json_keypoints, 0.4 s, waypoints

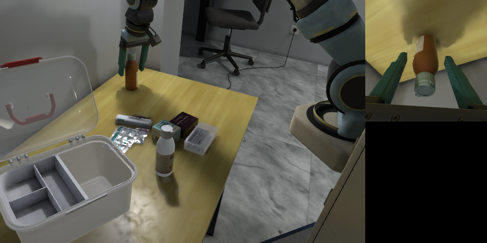R 473 -663 790, 6 -20 -98, 96 27 0, 64. Camera 734 233 1241, -38 -73 -57, -91 40 9
{"arm": {"points": [466.7, -639.4, 907.8, 433.0, -674.3, 790.3, 513.9, -651.7, 790.4]}}

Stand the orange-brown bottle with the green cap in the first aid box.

{"arm": {"points": [466.8, -639.4, 908.3, 455.0, -668.2, 790.8, 492.3, -657.8, 790.9]}}
